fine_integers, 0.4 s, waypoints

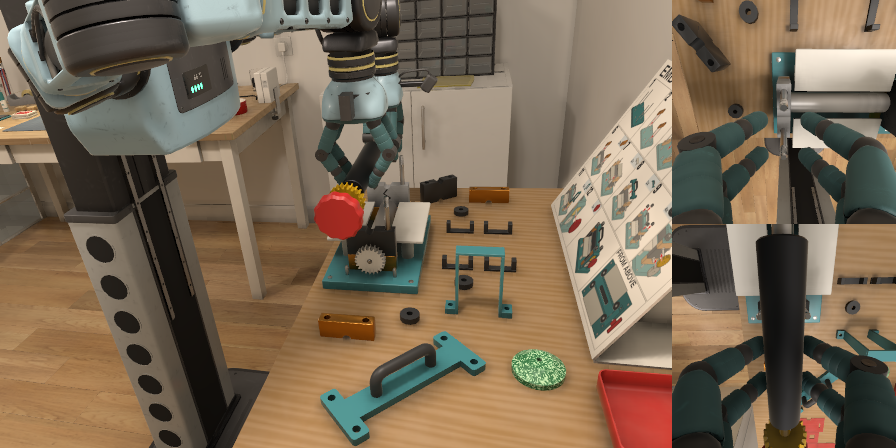R 393 -120 992, 0 0 -100, 100 -1 0, 24, tips 19 -20 129, 19 20 130, -19 20 130, -19 -20 130. L 393 81 954, 0 0 -100, -1 -100 0, 27, tips 18 22 131, 19 -22 131, -19 -22 131, -19 22 131. Base. Camera 546 -757 1257, -26 85 -46, 96 24 -10
39296,-12009,99164,-22274,-22135,13,2351,1868,-2010,12942,1857,1961,13034,-1857,1988,13020,-1857,-1987,12992,39274,8099,95443,-31413,96,10,2701,1816,2169,13102,1857,-2152,13056,-1857,-2224,13143,-1857,2166,13072,0,0,0

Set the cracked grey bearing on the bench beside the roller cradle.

39281,-11973,99480,-22272,-22133,-3,890,1864,652,11588,1857,-2238,10232,-1857,-2115,10319,-1857,2076,10316,39247,8142,88981,-31420,96,-14,2694,1818,2189,13107,1857,-2160,13050,-1857,-2214,13149,-1857,2176,13067,7,7,4
